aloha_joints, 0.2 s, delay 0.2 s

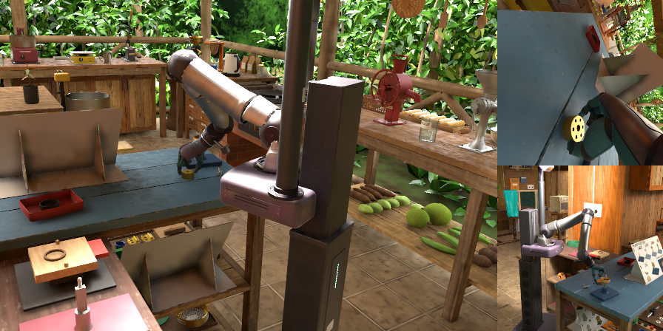R joints -9 65 -51 104 110 75 -171, 538 -137 25, 36 -17 -92, 44 90 0, 30, tips 15 13 124, 15 74 126, 6 44 74, -10 40 66, -21 39 59. Torso joints 741. Base. Camera -552 1037 626, 53 -78 -34, -81 -58 5
[-0.154, 1.141, -0.889, 1.822, 1.911, 1.305, -2.985, 0.32, 0.015, 0.013, 0.124, 0.015, 0.074, 0.126, 0.006, 0.044, 0.074, -0.010, 0.040, 0.066, -0.021, 0.039, 0.059, 0.741, 0.000, 0.000, 0.000]

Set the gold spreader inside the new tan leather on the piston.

[-0.184, 1.044, -0.983, 1.825, 1.823, 1.322, -2.870, 0.14, 0.016, 0.038, 0.120, 0.018, 0.052, 0.120, 0.006, 0.044, 0.069, -0.010, 0.040, 0.061, -0.020, 0.040, 0.055, 0.742, 0.000, 0.000, 0.000]
